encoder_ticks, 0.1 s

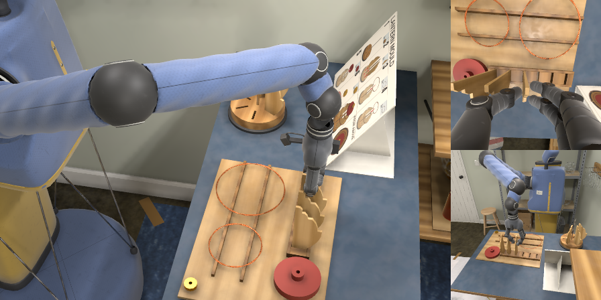R joints 124 17 -125 85 -69 34 61, 864 -86 148, -1 0 -100, -6 100 0, 13, tips 0 -19 177, 15 17 178, -15 17 178. Torso joints 529. Base. Camera 962 -1165 1353, -20 67 -71, 96 27 -1
3459,2237,621,3015,1263,2439,2744,13,0,-19,177,15,17,178,-15,17,178,529,0,0,2048

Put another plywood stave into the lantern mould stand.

3460,2238,621,3016,1264,2439,2744,9,0,-15,177,15,13,178,-15,13,178,529,0,0,2048
